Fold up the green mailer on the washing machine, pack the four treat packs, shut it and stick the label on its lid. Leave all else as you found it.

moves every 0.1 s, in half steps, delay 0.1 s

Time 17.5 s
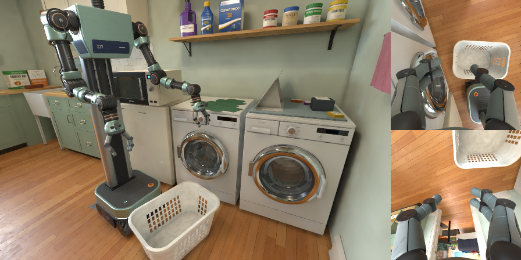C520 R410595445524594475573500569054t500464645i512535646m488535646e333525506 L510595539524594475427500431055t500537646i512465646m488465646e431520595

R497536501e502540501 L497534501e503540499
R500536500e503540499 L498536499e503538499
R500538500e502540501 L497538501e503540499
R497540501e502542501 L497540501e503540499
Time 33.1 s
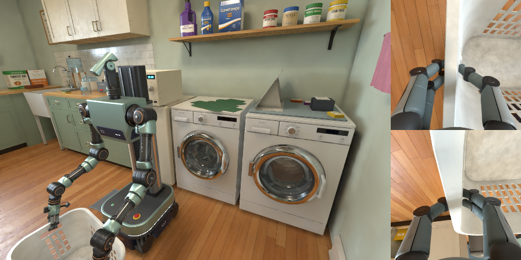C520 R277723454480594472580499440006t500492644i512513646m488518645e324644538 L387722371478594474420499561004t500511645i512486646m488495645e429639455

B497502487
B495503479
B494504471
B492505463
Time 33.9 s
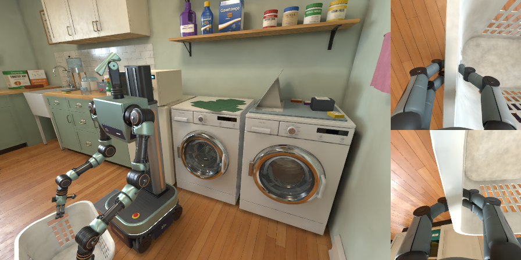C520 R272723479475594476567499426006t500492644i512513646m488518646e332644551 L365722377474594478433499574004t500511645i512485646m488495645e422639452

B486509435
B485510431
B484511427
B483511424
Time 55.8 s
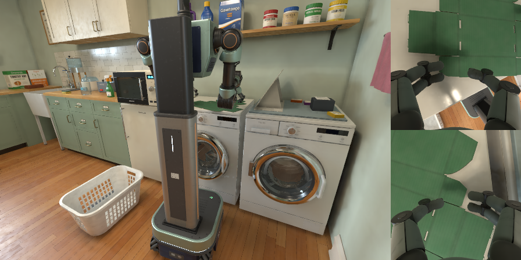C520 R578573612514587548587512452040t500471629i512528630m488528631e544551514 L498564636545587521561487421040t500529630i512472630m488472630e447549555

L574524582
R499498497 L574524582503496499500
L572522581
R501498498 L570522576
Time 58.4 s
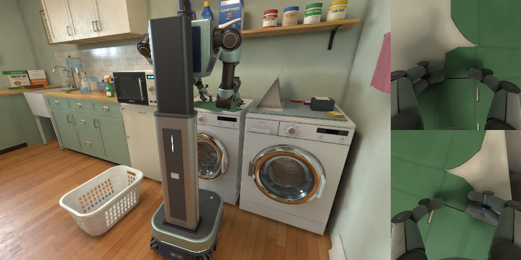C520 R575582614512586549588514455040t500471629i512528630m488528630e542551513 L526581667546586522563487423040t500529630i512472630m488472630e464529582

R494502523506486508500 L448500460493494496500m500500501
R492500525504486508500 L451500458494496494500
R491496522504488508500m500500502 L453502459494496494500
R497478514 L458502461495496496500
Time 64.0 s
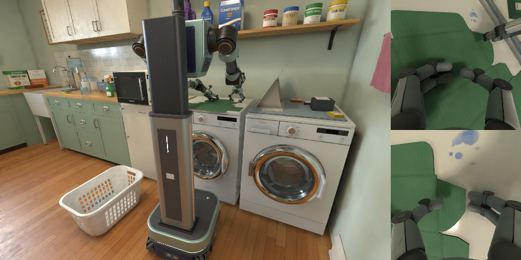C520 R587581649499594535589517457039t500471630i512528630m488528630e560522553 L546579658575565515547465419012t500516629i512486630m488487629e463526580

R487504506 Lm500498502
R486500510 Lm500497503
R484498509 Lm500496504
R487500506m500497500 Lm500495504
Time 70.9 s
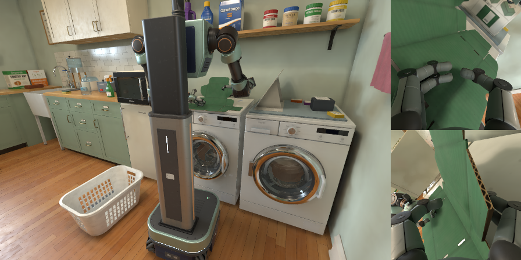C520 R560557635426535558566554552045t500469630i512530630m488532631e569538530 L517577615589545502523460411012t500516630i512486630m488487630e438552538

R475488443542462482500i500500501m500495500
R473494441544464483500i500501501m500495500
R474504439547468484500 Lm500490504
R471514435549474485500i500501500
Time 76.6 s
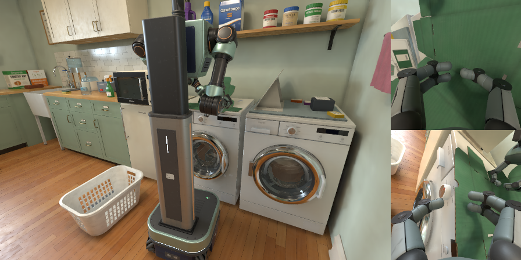C520 R519583583451545575541436565040t500471630i512528631m488528631e518546466 L526575627556575465437567539014t500516630i512486630m488485631e458533576

R511498518 L499526496
R516500522 L504520495
R516496522498500499500 L506526494
R514476521491500503500
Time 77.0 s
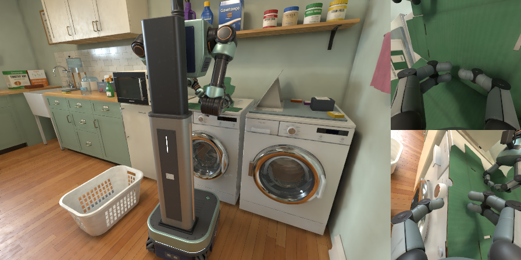C520 R521583587451545575541436565040t500471630i512528631m488528631e520547469 L525579627556575466436566540010t500512627i512486630m488485631e458533576

R511456518484500509500 Lt500506504
R514448521479502512500 Lt500508505
R518448529475504511500 Lt500510506
R521452539476504509500t500504499 L503520491495502496500t500511506
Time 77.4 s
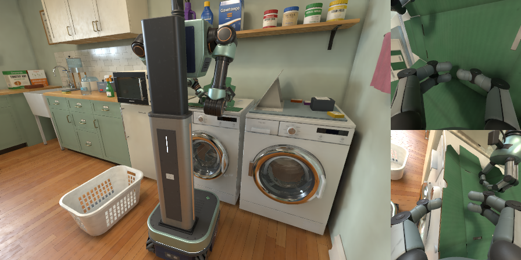C520 R523574590449551569545448572042t500468630i512528631m488528631e523550475 L526579627556576466436565541008t500510626i512486630m488485631e458533576

R523462544478504509500 Lt500512507
R528472549481504506500t500505499 Lt500512507
R532484551487502502500 Lt500513507
R532494551492502497500t500504500 Lt500513507
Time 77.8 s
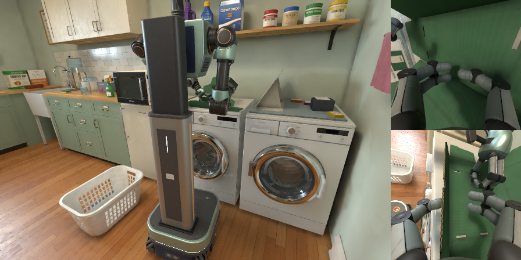C520 R529567599448559562549461578041t500470629i512528631m488528631e531553490 L526579627556576466436565541009t500512628i512486630m488485631e458533576

R532504551497504495500t500504500 Lt500514506
R530516550500504494500 Lt500514506
R525520540503502492500 Lt500515506
R506504508501500498500 Lt500515507
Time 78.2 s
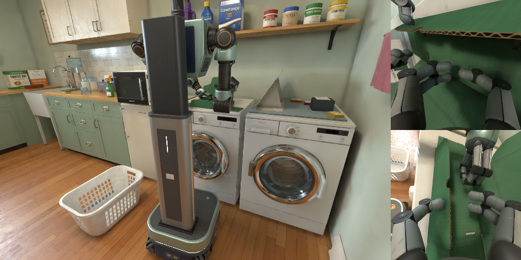C520 R535569609451562562549461578039t500472629i512528631m488528631e537553500 L526579627556576466436565541011t500513628i512486630m488485631e459533576

R485486476498500506500 Lt500515507
R472484457497498509500 Lt500516507
R468494451497496508500t500501500
R468504451508496503500 Lt500516506
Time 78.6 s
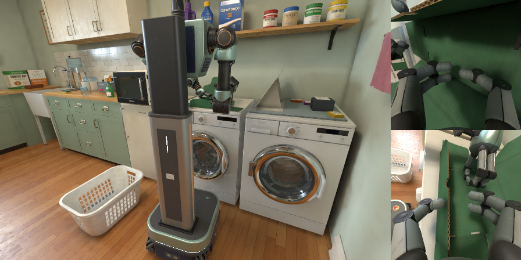C520 R531567603448560560550464579038t500473629i512528631m488528631e536553498 L526578627556576466436565541012t500514629i512486630m488485631e459533576

R472512451516498497500 L497524495t500516506
R498516455514500496500t500499500
R527516458t500498500 Lt500516506
R542518461503498499500 Lt500516506
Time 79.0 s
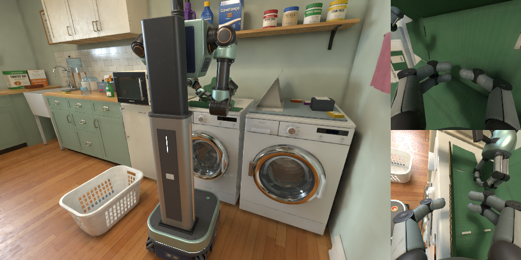C520 R529570592448556565548457576038t500473629i512528631m488528631e531552484 L527578627556576466436565541012t500515629i512486630m488485631e459532576

R540516467
R524510478 Lt500516506
hold
R499502504 Lt500515506
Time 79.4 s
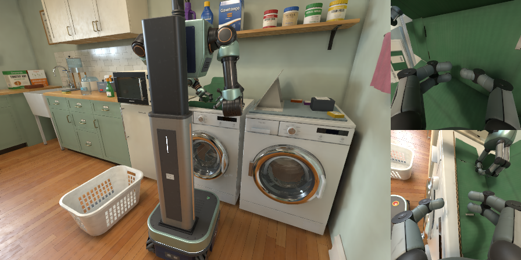C520 R536572586448556565548456576039t500471630i512528631m488528631e545550473 L527578627556576466436565541013t500516629i512486630m488485631e459533576

hold
R503502503499498497500
R516506495488486479500 Lt500514505
R532510485478474459500
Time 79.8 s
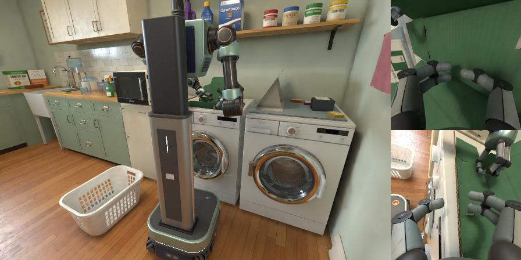C520 R536573585448558563545456577039t500471630i512528631m488528631e545550473 L527578627556576466436565541013t500516629i512486630m488485631e459532576

R541512484472470451500
R540512486473470453500 Lt500513505
R536508499480476464500
R532504517489482477500
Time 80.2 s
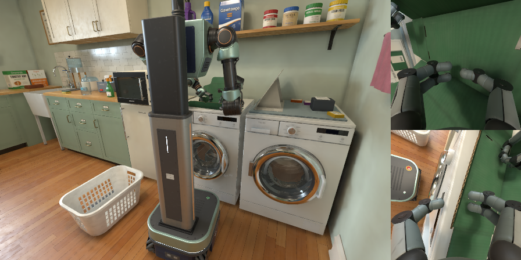C520 R545576581461583540512461591039t500471630i512528631m488528631e547552484 L527578627556576466436565541013t500516629i512486630m488485631e459533576

R528490535501484492500 Lt500513505
R527478547513480500500 Lt500512505
R512478546523468501500
R497480547534454499500
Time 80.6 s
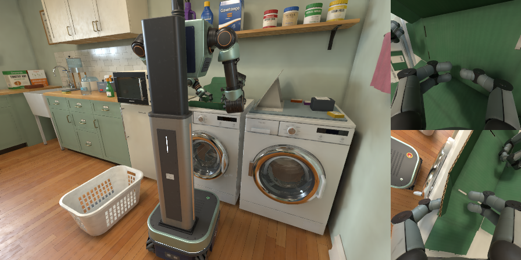C520 R551573589460584538496457590040t500471630i512528631m488528631e552552494 L527578627556576466436565541013t500515628i512486630m488485631e459533576

R482486542540448494500
R470490539541446491500 Lt500512505
R463494530540448488500
R459498522542448489500 Lt500511505
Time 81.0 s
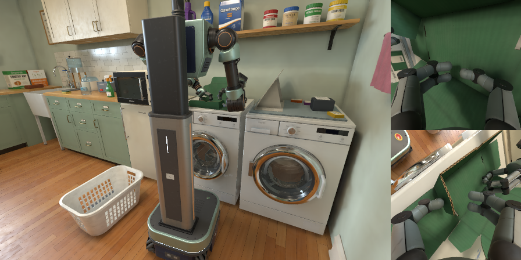C520 R546570597448574543462435566040t500471629i512528631m488528631e555551500 L527578627556576466436565541013t500515628i512486630m488485631e459533576

R452502511545448492500
R446506503544452496500
R443510494535464501500
R451510488526478504500
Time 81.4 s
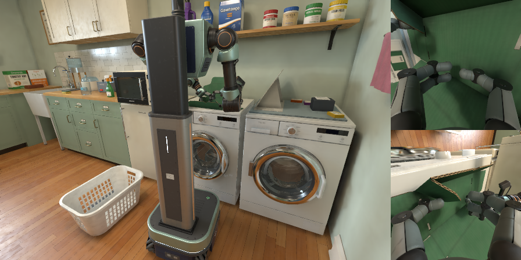C520 R535570598436563544441423524040t500471629i512528631m488528631e549552500 L527578627556576466436565541012t500515628i512486630m488485631e459533576

R495496496502500501500
R538476506480518497500 Lt500511505
R556460504470528501500
R552452494472528503500
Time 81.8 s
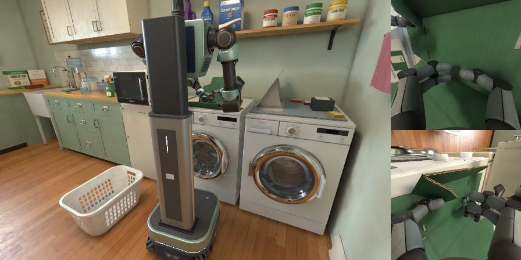C520 R537567598437564544442423528039t500471629i512528631m488528631e549552499 L527578627556576466436565541012t500514628i512486630m488485631e459532576

R542444487484518503500 Lt500511506
R537444489494504498500
R545476517499494485500
R556516548501486471500
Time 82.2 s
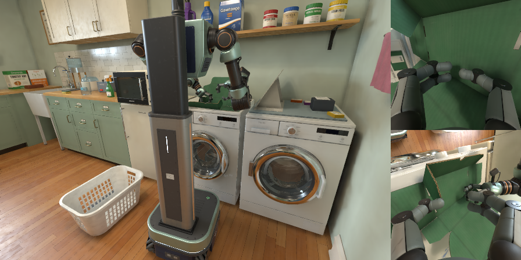C520 R546556595442569544445428542039t500471629i512528631m488528631e562550500 L527579627556576466436565541012t500514628i512486630m488485631e459533576

R565534558503474459500
R568534548504462455500
R566528528508454456500
R558524509515448463500
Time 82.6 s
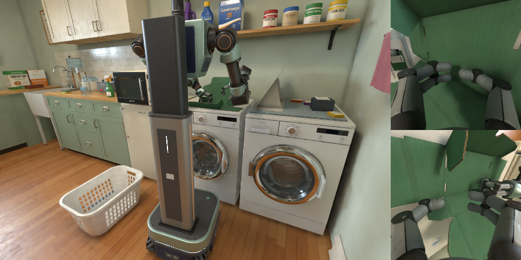C520 R561563606456583535419447523039t500471629i512528631m488528631e564546515 L526579627556576466436565541011t500513628i512486630m488485631e459533576

R549524499519446468500
R542528499521444473500 Lt500513506
R538536513525442477500
R532544525524444478500
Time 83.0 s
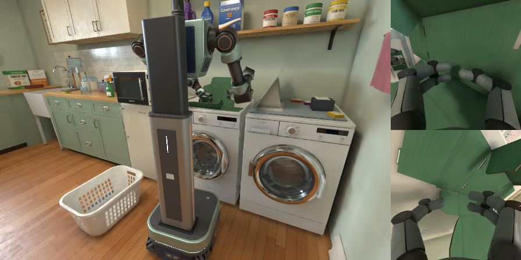C520 R572569606462587530408467480039t500471629i512528631m488528631e568543518 L526579627556576466436565541011t500514628i512486630m488485631e459533576

R519546538519454481500
R507542542516464484500
R499526527507480492500
R499510510
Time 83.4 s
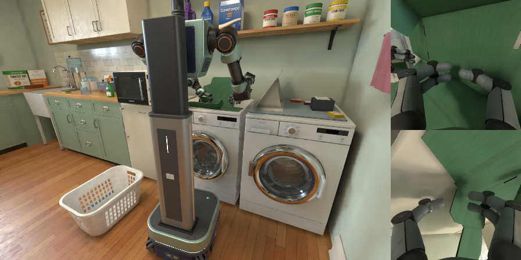C520 R575579613462588530416482448039t500471629i512528631m488528631e568541523 L526579627556576466436565541011t500514628i512486630m488485631e459533576

R499500502501500498500
hold
Lt500514505
hold
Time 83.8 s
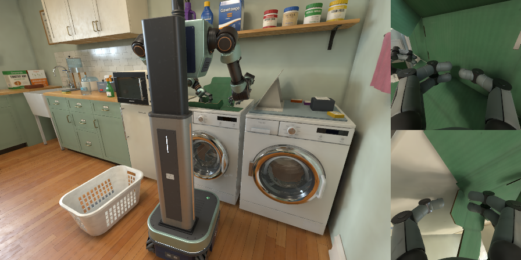C520 R575579614463588529417483447039t500471629i512528631m488528631e567541525 L527578627556576466436565541012t500514628i512486630m488485631e459533576

hold
R501502504 Lt500513506
hold
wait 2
R481502519
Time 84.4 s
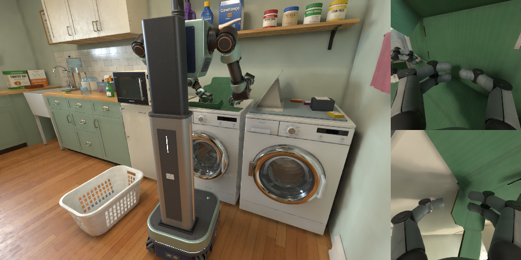C520 R575579614463588529417483447039t500471629i512528631m488528631e567541525 L527578627556576466436565541012t500514628i512486630m488485631e459533576

R465506530
R463502515500502500500
R471496492499502502500
R475482473499506508500
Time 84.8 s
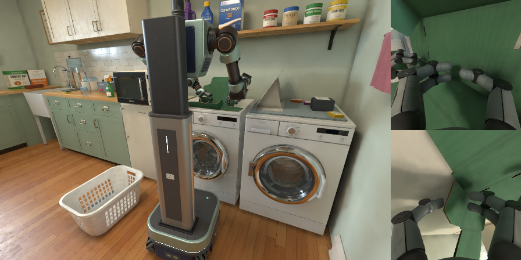C520 R570580618463588530416483448039t500471629i512528631m488528631e563541528 L527578627556576466436565541012t500514628i512486630m488485631e459533576

R477470469501514517500
R471470473498524525500
R464472482494534532500
R460476493488542536500
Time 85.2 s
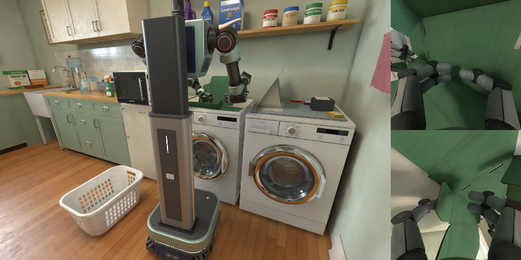C520 R564574612457584534414473457040t500470630i512528631m488528631e562545520 L527578627556576466436565541012t500514628i512486630m488485631e459533576

R458480505485544537500
R460486514482546536500 Lt500512506
R466490520477548532500
R471496524475546532500t500502499
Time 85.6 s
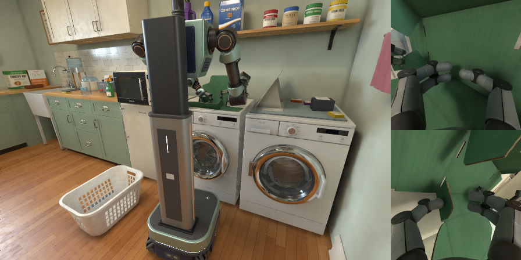C520 R555570612448575541416447490040t500470630i512528631m488528631e560547516 L527578627556576466436565541012t500514628i512486630m488485631e459533576

R473500529474544534500
R477504539474544534500
R480508546475544532500
R486514548482536523500
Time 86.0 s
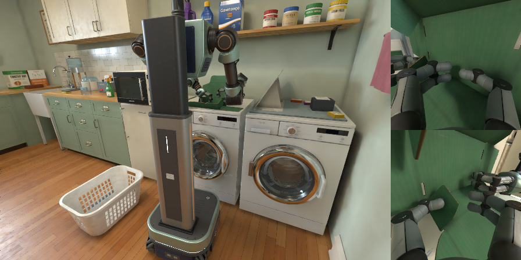C520 R550569618445570546435430529039t500471629i512528631m488528631e556547519 L527579627556576466436565541012t500514628i512486630m488485631e459533576

R492516544489524513500
R499500510499502502500
R509480473508484490500t500500501
R519474462515470480500
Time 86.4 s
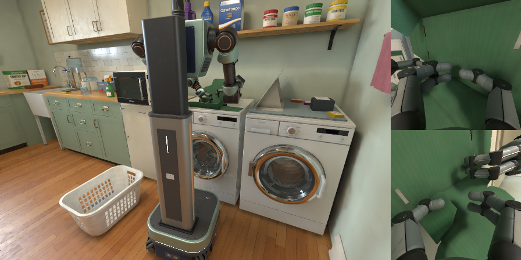C520 R548571625445568549449427545039t500472629i512528631m488528631e553546524 L526579627556576466436565541011t500514628i512486630m488485631e459533576

R523472468520464473500
R525466475516470478500t500499500
R525458481510482489500
R527450484
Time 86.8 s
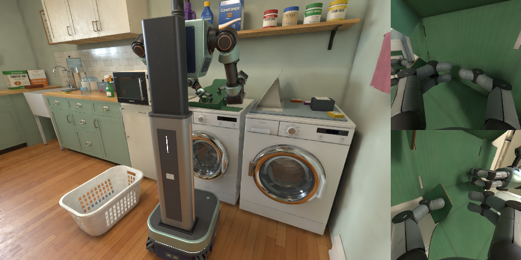C520 R552564618446571545430433523039t500472630i512528631m488528631e558546520 L526579627556576466436565541011t500514628i512486630m488485631e459533576

R524452485
R515468492
Lt500513505
hold
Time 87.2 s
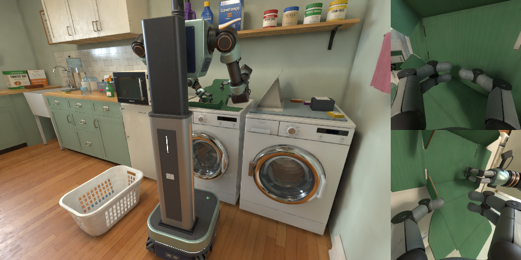C520 R557555615446571545428433519040t500471629i512528631m488528631e565544520 L526579627556576466436565541011t500514628i512486630m488485631e459533576

Lt500513506
hold
R484504503497500503500t500507500i500493500m500493500 L496518494
R449510506492504512500t500512500i500488500m500488500 L492504497
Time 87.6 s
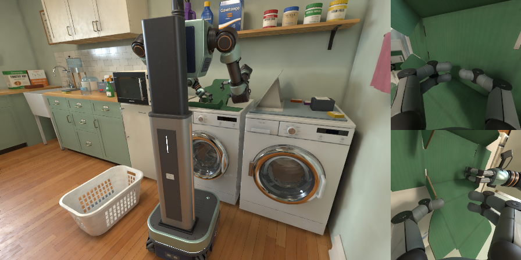C520 R557555615446571545428433519040t500471629i512528631m488528631e565544520 L526579627556576466436565541011t500514628i512486630m488485631e459533576

R417516508489506520500i500488500m500488500 L490488499t500513505
R394518509488508523500t500508500i500495500m500495500 L490466499
R394524509489508522500t500499500 L480454496496494501500t500513501i500493500m500494500
R418540506491506516500t500498498i500496498m500496498 L454466491491480509500t500509499i500487500m500487500
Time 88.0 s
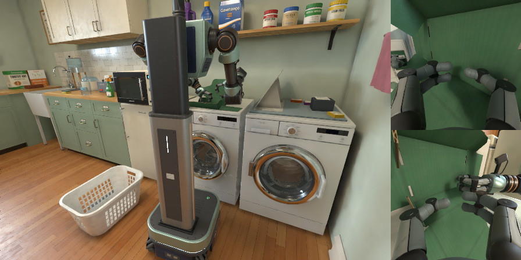C520 R541558617438567542439426528017t500482630i512517631m488517631e552547522 L526575627556575465436566540023t500525633i512486630m488485631e458533576

R442554504494504513500t500500499i500497500m500498500 L428484495485468520500t500503498
R469556504t500502499i500497499m500497499 L413492513486458529500t500499498i500492500
R486546504t500508497i500495498m500494498 L406492530489450532500t500497498
R496524501t500500501i500500501m500499500 L405494538491446533500
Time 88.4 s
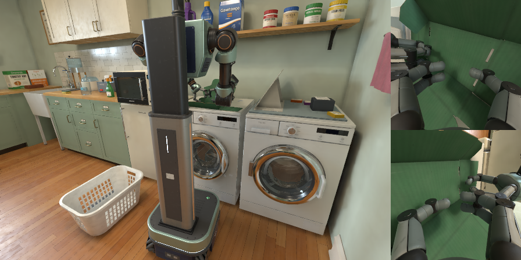C520 R528569618434563541446422533015t500482629i512515630m488515630e541548521 L512570628552580471421559519041t500531631i512474631m488473631e452538572

Rt500503499i500497499m500497499 L409500533492446531500
R501498498t500499502i500502501m500503501 L411508519493444527500t500499499
Ri500502501 L425518490490446518500
L447526451487456506500
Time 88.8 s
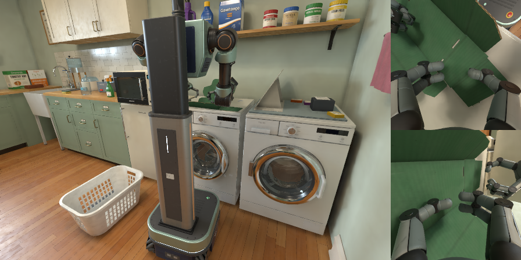C520 R527572619434563541446422533009t500485628i512512629m488512629e540549520 L492571635542589485410539480040t500529630i512472631m488472631e441542572

Rt500499501 L470530425486472497500
L487524426487484494500
L497514444491492495500
L501506473495498496500
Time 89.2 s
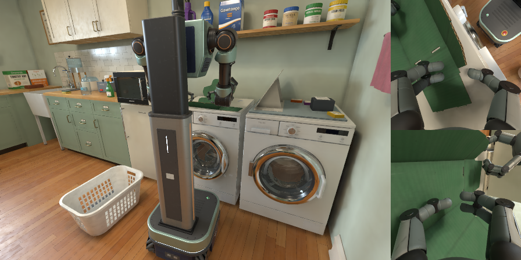C520 R527572618434563541446422533013t500484630i512515631m488514630e540549520 L484577622545588487418535455040t500529629i512472631m488472631e432549558

hold
hold
hold
L499498497
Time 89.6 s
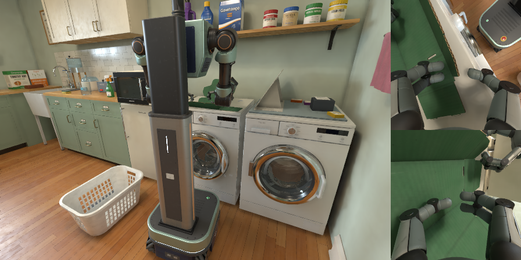C520 R528572619434563541446422533013t500484630i512515631m488514630e541548521 L484578619546587486419535453040t500529629i512472631m488472631e431550556

hold
R499498496
R499496496 L501500498
R499496496
hold
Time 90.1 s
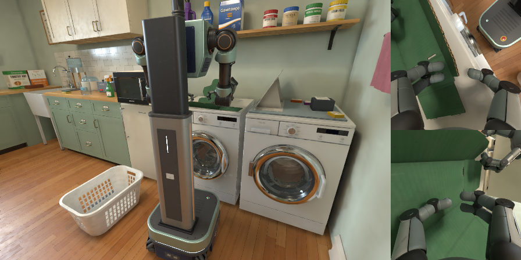C520 R527572618434563541446422533013t500484630i512515631m488514630e540549520 L484578619546587486419535453040t500529629i512472631m488472631e431550556

hold
hold
R496514501 L517504487
R491528503 L534506480
R492526504 L535502495
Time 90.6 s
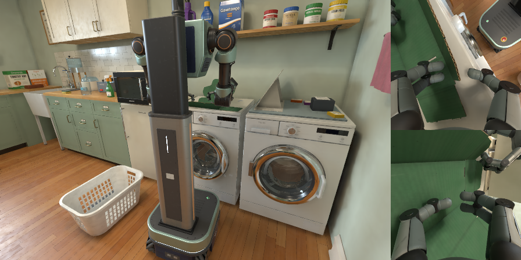C520 R527574619434563541446422533013t500484630i512515631m488514630e540549520 L486579617547587485419535453040t500529629i512472631m488472631e433550555

R496520501 L527494515501502498500
R496518501 L522478528501508492500
R494522500 L523466533503516486500
R494520500 L531466527509532478500
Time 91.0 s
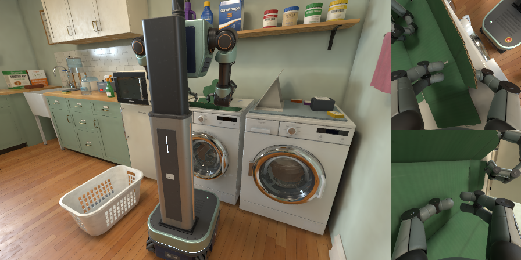C520 R526577619434563541446423533009t500488627i512515631m488514630e539549520 L492576621549586484418539457040t500529629i512472631m488472631e438548557

Rt500495503 L540468518516546470500
Rt500493504 L543474504523552468500t500499500
Rt500492504 L541482491525552468500
Rt500491505 L538488481528554467500t500498500
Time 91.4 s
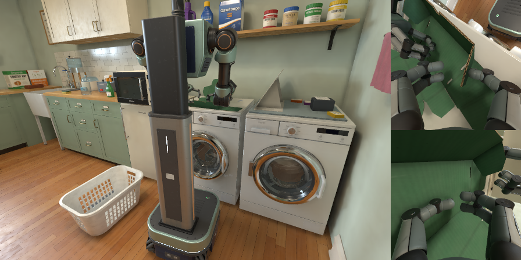C520 R526578619435565541445424533008t500489627i512515631m488514630e539548521 L501570623560577476420560492041t500530630i512472631m488472631e440545565

Rt500490505 L534494473532554468500
Rt500490505 L531502464530552466500
Rt500489505 L530508455523548463500t500498499
Rt500488506 L521516450515536467500
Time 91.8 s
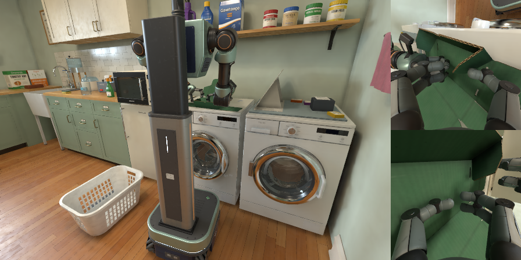C520 R526577619435564541445424533009t500488627i512515631m488514630e539548521 L509569616567567466443574535039t500529630i512472631m488472631e443545563

Rt500488506 L509516454508522475500
R496518499t500487506 L494496492499500497500
Rt500487506 L483470532492480518500
R496520499t500486506 L472456546487472525500
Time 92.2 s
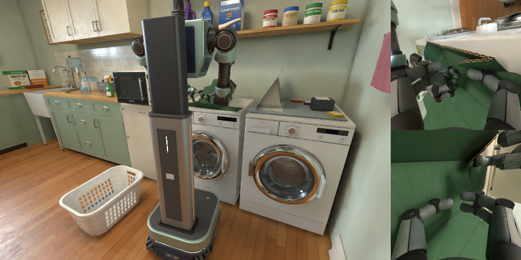C520 R526577619435564541445423533010t500487628i512515631m488514630e539548521 L510569611570561462454578543038t500528629i512472631m488472631e442547559

L466450539486472523500t500501501
Rt500486506 L465442528489482513500
R497520497501498504500t500486506 L470444526499498504500
Rt500485506 L487484544519520500500
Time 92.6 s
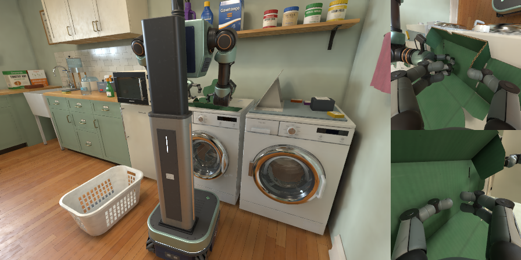C520 R526577619435564541445423533011t500486629i512515631m488514630e539548521 L502558618567568468439574528039t500528630i512472631m488472631e439545566

R499522497 L506526565537538497500
L513546574543550497500
L513548574542554499500
L513550574544554500500
